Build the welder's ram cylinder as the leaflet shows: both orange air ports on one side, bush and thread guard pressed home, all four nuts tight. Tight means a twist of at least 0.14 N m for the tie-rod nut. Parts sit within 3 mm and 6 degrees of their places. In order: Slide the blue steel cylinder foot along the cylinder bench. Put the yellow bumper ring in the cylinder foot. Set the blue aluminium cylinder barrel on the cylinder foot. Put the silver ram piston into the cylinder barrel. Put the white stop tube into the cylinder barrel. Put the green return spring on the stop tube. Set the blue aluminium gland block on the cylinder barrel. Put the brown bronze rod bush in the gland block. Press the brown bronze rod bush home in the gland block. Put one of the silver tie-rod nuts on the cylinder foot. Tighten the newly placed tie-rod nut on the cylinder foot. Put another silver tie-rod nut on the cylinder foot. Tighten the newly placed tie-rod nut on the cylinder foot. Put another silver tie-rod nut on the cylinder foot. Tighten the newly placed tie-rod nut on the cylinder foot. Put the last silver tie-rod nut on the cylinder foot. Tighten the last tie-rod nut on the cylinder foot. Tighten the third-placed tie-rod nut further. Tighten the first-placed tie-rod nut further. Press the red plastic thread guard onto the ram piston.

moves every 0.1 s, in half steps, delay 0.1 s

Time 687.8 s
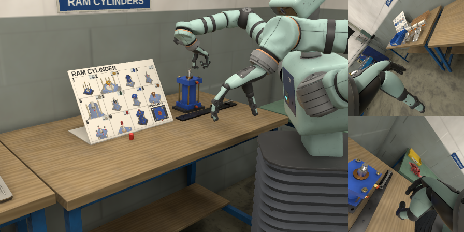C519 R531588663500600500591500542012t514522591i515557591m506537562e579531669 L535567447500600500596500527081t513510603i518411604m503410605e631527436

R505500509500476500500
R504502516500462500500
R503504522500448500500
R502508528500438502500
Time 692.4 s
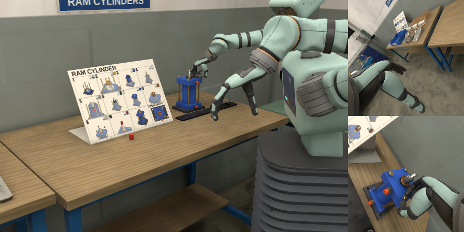C519 R531605691501600500414500551005t514526591i515552592m506537562e625551681 L536567447500600500596500527081t513510603i518411604m503410605e630527436

R504498499500562500500
R504498497500580500500t500502500i500500499
R502498498500590500500t501504497i501493497m500500499
R502498498502594500500t502511493i503486492m500500497
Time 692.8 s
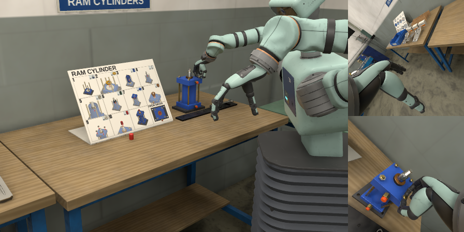C519 R532605691500600499455501589003t514528591i515551591m506537562e616547682 L536567447500600500596500527081t513510603i518411604m503410605e630527436

R502496498502594500500t502515491i503483490
R502496498500592500500t502513493i503486492m500500497e414474487
R500496498500592500500t501513493m500500497
R500496498502586498500t501511494i502488493
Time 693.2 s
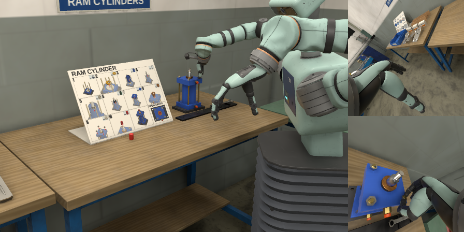C519 R532605691499600499524501597003t515527590i515549591m506537559e598542680 L536567447500600500596500527081t513510603i518411604m503410605e631527436

R500496498502574498500t501510495i502490495m500500497
R500498498500544500500t500508496i501492496
Rt500506497i501493496m500500497
Rt500505498i501494497
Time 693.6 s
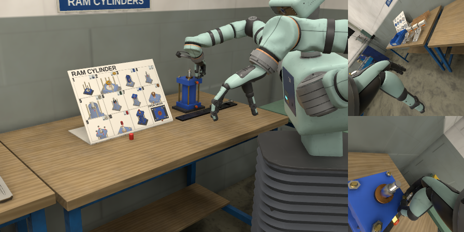C519 R532605690500600500556500583003t515527590i515549592m506537555e590541677 L536567447500600500596500527081t513510603i518411604m503410605e631527436

Rt500504498i501495497m500500498
Ri501495498m500501498
Rt500503499i501496498
Rt500501499i500498499m500501500
R500496500t500499500i500499500m500499501
R500496500500482500500i500501500
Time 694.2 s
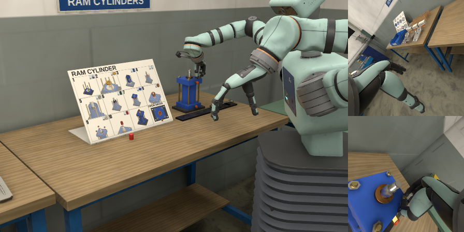C519 R532605690500600500556500583004t514527590i515549592m506538553e590541677 L536567447500600500596500527081t513510603i518411604m503410605e631527435

R502498500500454500500t500498500i500502500
R502498500500456500500t500498500i500503500
R504496499500480500500t500496500i500504500
Ri499506499m500500504
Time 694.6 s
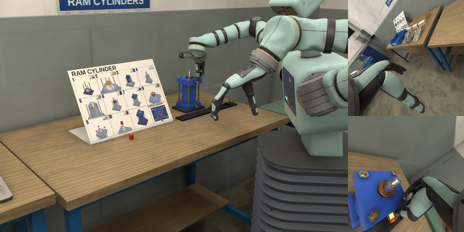C519 R532605690500600500533500594008t514524590i515552592m506537554e595541679 L536567447500600500596500527081t513510603i518411604m503410605e631527436

R500498500t500498500m500500505
Ri499503500m500500505
Rm500500505
hold
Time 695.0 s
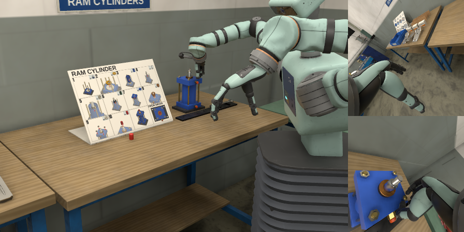C519 R532605690500600500533500594012t514522590i514557592m506536560e595541679 L535567447500600500596500527081t513510603i518411604m503410605e631527436

R504496499500478500500i500499500
R502498500500444500500
R502498500500420500500
R504496501500406500500
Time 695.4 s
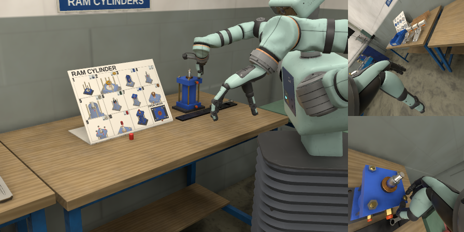C519 R532605690501600500497500600011t514522590i514556591m506536562e604543681 L536567447500600500596500527081t513510603i518411604m503410605e631527436

R502496502498404502500
R502498500498412502500
R502498500500438502500e553524501
R502496500500474502500
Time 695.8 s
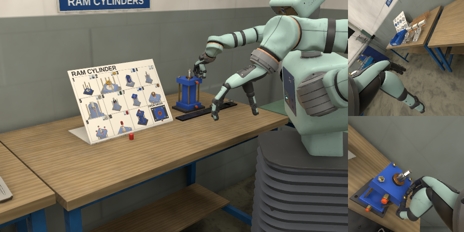C519 R532605691500600501439500579011t514522590i514556591m506536562e619548682 L536567447500600500596500527081t513510603i518411604m503410605e630527436

hold
hold
hold
Rt500505500i500495500
R502498500
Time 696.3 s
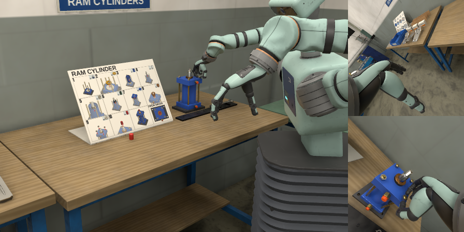C519 R532605691500600500438500578011t514522590i514556592m506536562e620549682 L536567447500600500596500527081t513510603i518411604m503410605e631527436

hold
R502496500500506500500i500497500
R502496498500534500500
R502498498500562500500t500501500
